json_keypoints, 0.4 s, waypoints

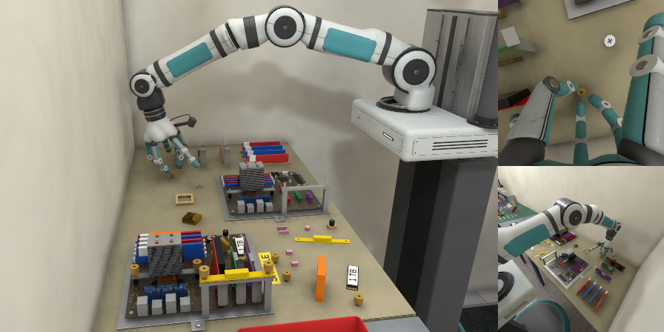R 704 -135 843, -24 3 -97, 91 36 -21, 27, tips 0 -21 146, 112 -37 130, 13 18 147, -13 18 147, -110 -36 131. Base. Camera 706 1086 1332, -18 -91 -38, -98 18 1
{"arm": {"points": [732.2, -137.7, 959.7, 682.5, -143.0, 848.0, 725.5, -126.2, 838.1], "thumb": [0.0, -21.0, 146.5], "index": [112.4, -36.5, 129.6], "middle": [12.8, 17.6, 146.5], "ring": [-13.0, 17.7, 147.0], "little": [-110.5, -35.8, 131.4]}, "base": [0.0, 0.0, 0.000]}

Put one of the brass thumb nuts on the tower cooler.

{"arm": {"points": [733.7, -136.0, 936.5, 684.2, -141.2, 824.8, 726.7, -124.6, 814.9], "thumb": [0.0, -20.5, 145.9], "index": [112.2, -36.4, 129.9], "middle": [12.7, 17.4, 145.9], "ring": [-12.7, 17.8, 146.9], "little": [-113.9, -36.8, 127.9]}}
